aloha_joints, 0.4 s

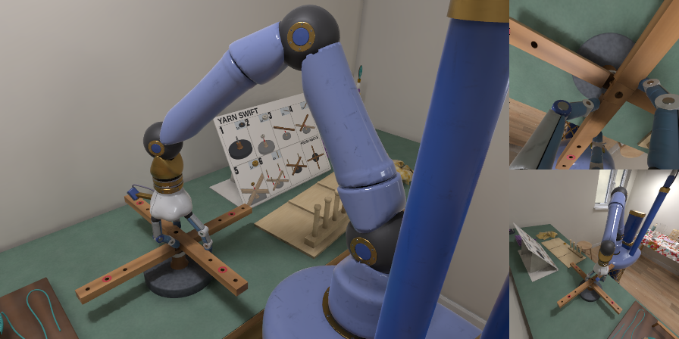R joints -2 25 29 112 -16 47 128, 436 181 936, 0 0 -100, 3 -100 0, 82, tips 0 2 141, 59 40 146, -61 43 146. Torso joints 530. Base. Camera -169 472 1471, 67 -58 -47, -65 -76 1
[-0.030, 0.431, 0.508, 1.961, -0.285, 0.818, 2.238, 0.58, 0.000, 0.002, 0.141, 0.059, 0.040, 0.146, -0.061, 0.043, 0.146, 0.530, 0.000, 0.000, 0.000]

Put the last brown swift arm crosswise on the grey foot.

[-0.088, 0.435, 0.468, 2.002, -0.356, 0.753, 2.317, 0.47, 0.000, 0.022, 0.124, 0.049, 0.021, 0.148, -0.055, 0.027, 0.149, 0.530, 0.000, 0.000, 0.000]
